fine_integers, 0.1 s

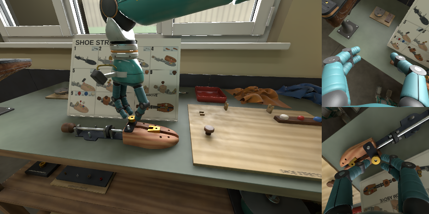R 509 33 73, -2 0 -100, 66 75 -1, 24, tips 0 -21 145, 12 20 147, -12 20 146. L 507 349 259, 60 16 -79, 26 -97 0, 69, tips 0 44 145, 12 -43 147, -12 -43 147. Base. Head -7 28. Camera 197 -11 253, 88 -11 -46, -12 -99 0
50882,3263,7332,-10976,-29289,98,2414,0,-2110,14528,1152,2021,14687,-1151,2006,14642,50666,34901,25916,-28673,-3754,-9952,6936,0,4391,14547,1151,-4258,14671,-1151,-4252,14664,0,0,0,-1214,4804

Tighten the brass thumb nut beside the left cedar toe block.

50834,3270,7183,-10976,-29289,97,2394,0,-2121,14525,1152,1948,14679,-1152,1972,14658,50662,34877,25912,-28674,-3754,-9952,6969,0,4388,14547,1151,-4267,14671,-1151,-4287,14666,0,0,0,-1203,4803
